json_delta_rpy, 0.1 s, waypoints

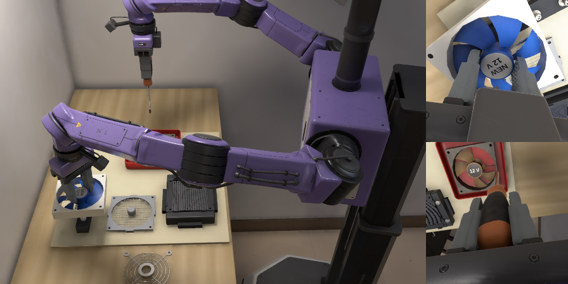R 586 -92 265, -1 0 -100, 24 -97 -1, 30. L 655 270 125, 1 -1 -100, -45 -89 0, 41. Camera 199 990 948, 13 -76 -64, -98 -19 2

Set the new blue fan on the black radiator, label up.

{"right": {"position": {"x": -1.0, "y": -4.4, "z": -0.1}, "rotation": {"roll": 0.2, "pitch": 0.0, "yaw": -0.2}, "grip": 0.22}, "left": {"position": {"x": 1.4, "y": -5.8, "z": 1.8}, "rotation": {"roll": 0.2, "pitch": 0.1, "yaw": -0.2}, "grip": 0.35}}
